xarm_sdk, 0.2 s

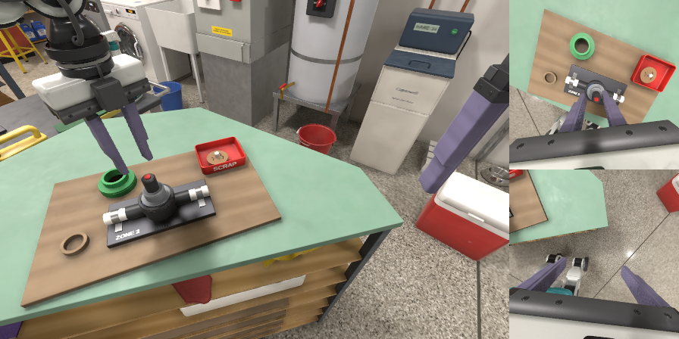R 356 -260 250, 0 0 -100, 0 -100 0, 128. L 459 250 162, 0 0 -100, 81 -58 0, 38. Base. Camera 151 5 456, 71 5 -70, 7 -100 0
right.set_servo_cartesian([356.1, -259.6, 250.4, -180.0, -0.1, -0.1])
right.set_gripper_position(850)
left.set_servo_cartesian([459.4, 250.4, 162.0, 179.7, 0.0, 54.4])
left.set_gripper_position(252)
base.move(0.0, 0.0, 0.0)

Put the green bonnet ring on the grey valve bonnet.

right.set_servo_cartesian([356.3, -259.4, 250.4, -180.0, 0.0, -0.1])
left.set_servo_cartesian([478.9, 286.8, 160.0, 179.7, -0.1, 54.5])
left.set_gripper_position(518)
base.move(-0.2, 0.0, 0.0)
